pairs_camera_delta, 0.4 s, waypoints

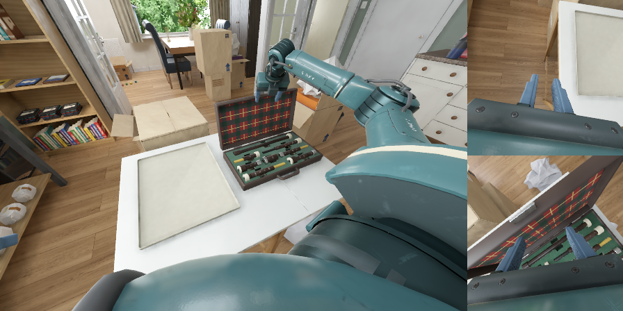R 140 -240 670, 0 29 96, 100 -1 0, 72. L -440 164 294, -17 18 97, 96 -18 20, 25. Base. Head -35 43. Camera 539, 0 -73 -68

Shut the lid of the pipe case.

R: position x=-14 y=-53 z=-12 rotation rx=-1.7 ry=-17.3 rz=-16.5 | L: position x=+0 y=+0 z=+0 | base forward=+0 left=+0 turn_left=+0.0
